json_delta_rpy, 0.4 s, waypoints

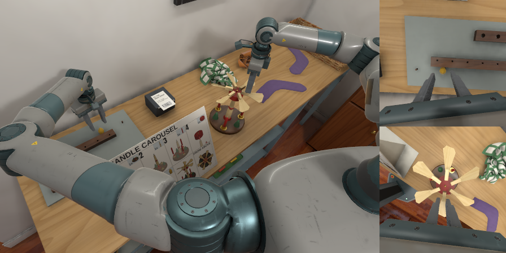R 622 -133 256, -4 -7 -100, 85 -53 1, 19. L 628 536 87, 0 0 -100, -64 77 0, 50. Base. Camera -1 299 885, 57 -17 -80, -18 -98 9

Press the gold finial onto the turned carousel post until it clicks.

{"right": {"position": {"x": -91.2, "y": -114.6, "z": 32.1}, "rotation": {"roll": 0.0, "pitch": 0.1, "yaw": 0.0}}, "left": {"position": {"x": -0.4, "y": -0.8, "z": 0.8}}}
